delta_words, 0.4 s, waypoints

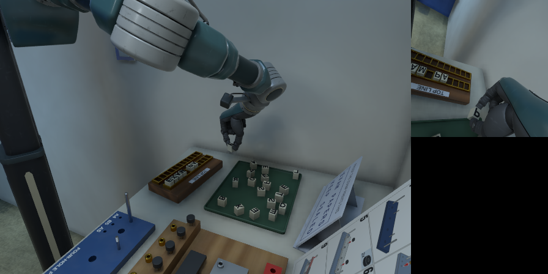R 70 334 681, 2 100 1, -56 0 83, 6, tips 15 32 124, 15 61 125, 6 44 65, -9 41 57, -21 40 52. Base. Camera 439, -1 41 91, 100 2 0

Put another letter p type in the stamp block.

R left 94 down 18 away 12 ccw 19 close 6t501512496i501488497m500501498r499503499l500501499 B500500500
